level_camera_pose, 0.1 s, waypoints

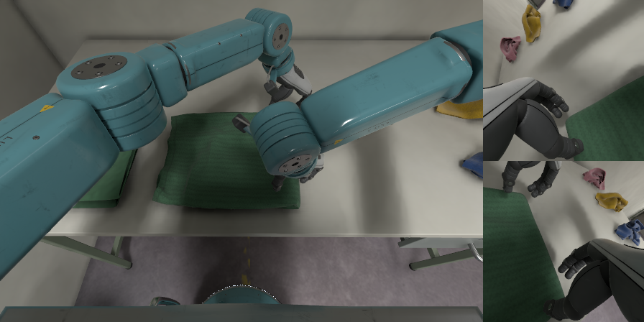R 102 421 223, -15 99 -5, 85 16 50, 49, tips 15 15 124, 21 79 126, 4 79 125. L 112 422 428, -18 98 5, -96 -17 -24, 49, tips 15 -15 124, 21 -79 125, 4 -79 125. Base. Head 0 57. Camera 1290, 0 84 54, 100 0 0
R526605306485599495585516550049t500500500i500500500m500500500 L528605357482598505404483476049t500500500i500500500m500500500 B500500500 E500500

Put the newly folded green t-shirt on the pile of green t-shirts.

R529606305484599495594517531049 L532606357481598506405483476049m500502500 B500501500 E500498
